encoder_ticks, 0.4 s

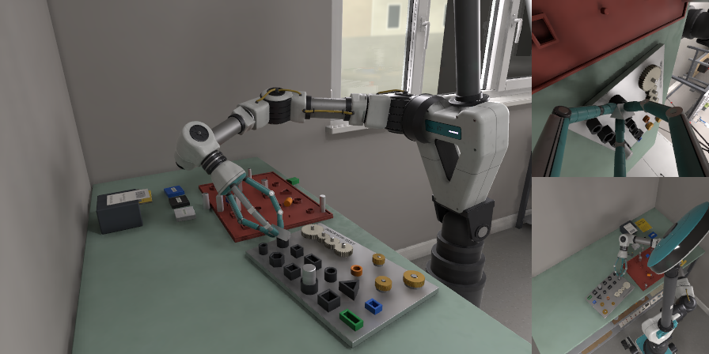R joints 109 30 -111 67 -32 88 73, 571 -10 890, -50 50 -70, -50 50 71, 12, tips 0 -11 198, 11 6 199, -12 6 199. Torso joints 205. Base. Camera 806 703 1301, -28 -90 -34, -95 31 -5
3289,2387,780,2809,1678,3052,2882,12,0,-11,198,11,6,199,-12,6,199,205,0,0,2048

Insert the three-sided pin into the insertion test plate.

3322,2385,794,2803,1691,3084,2907,0,0,-7,197,0,2,195,-1,2,195,205,0,0,2048
